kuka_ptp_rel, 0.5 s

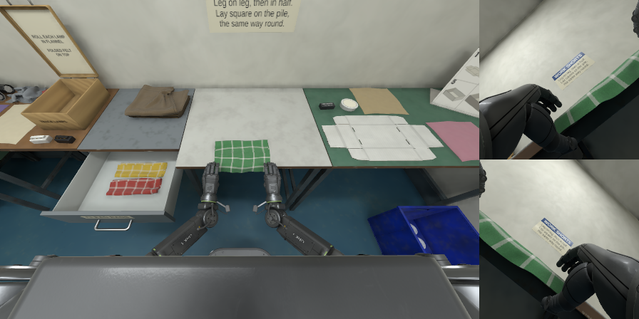R joints -1 23 -47 84 -114 -53 134, 475 -116 772, 91 6 -41, 41 3 91, 54, tips 12 6 104, 17 73 105, 3 73 105, -10 74 102, -23 75 92. L joints -3 18 -42 82 -120 -50 135, 476 99 772, 91 -7 -41, -41 3 -91, 55, tips 13 -5 104, 18 -73 105, 4 -73 105, -10 -74 102, -23 -75 92. Torso joints 730. Base. Head 0 56. Camera 123 0 1388, 56 0 -83, 0 -100 0

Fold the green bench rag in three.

R: PTP_REL {A1 2.63, A2 -0.89, A3 -0.02, A4 -2.53, A5 0.46, A6 0.93, A7 0.83}
R: GRIP(53.5)
L: PTP_REL {A1 2.74, A2 -0.84, A3 -0.12, A4 -2.58, A5 0.52, A6 0.70, A7 0.70}
